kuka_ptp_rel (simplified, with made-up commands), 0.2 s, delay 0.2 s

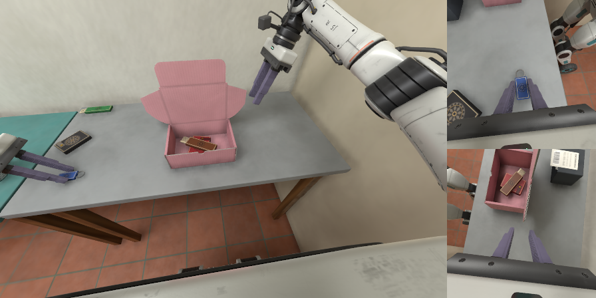R joints 90 24 -65 46 -89 101 -67, 614 -189 170, -2 33 -94, 100 2 -2, 40. L joints 53 61 -41 49 -81 99 -103, 473 488 19, 4 -54 -84, -100 -7 0, 33. Torso joints 300. Base. Camera 146 -10 464, 63 -9 -77, -14 -99 0

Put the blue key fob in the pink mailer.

L: PTP_REL {A1 1.76, A2 0.51, A3 0.03, A4 0.26, A5 -0.19, A6 1.70, A7 0.85}
L: GRIP(23.2)
